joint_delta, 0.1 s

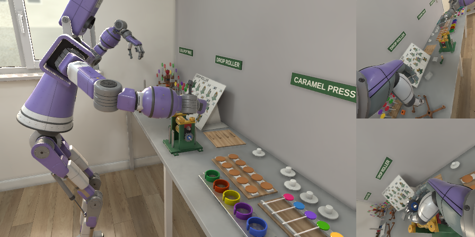R joints 70 67 -54 68 149 -59 13, 545 -326 263, -5 99 -17, 94 -1 -34, 35, tips 15 22 124, 24 72 125, 5 72 125, -10 43 55. L joints 67 69 -4 107 95 -100 -11, 422 347 392, 0 1 -100, -77 64 0, 46, tips 15 -16 125, 24 -77 125, 6 -78 125, -10 -40 66. Torso joints 472. Base. Camera 112 -1348 592, 32 88 -35, 94 -34 1

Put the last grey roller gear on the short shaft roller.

R392410629345494408425485t504537485i498479494m500481493r500500500 L498500500500499501499500t500500500i500500500m500500500r500500500 B500500500
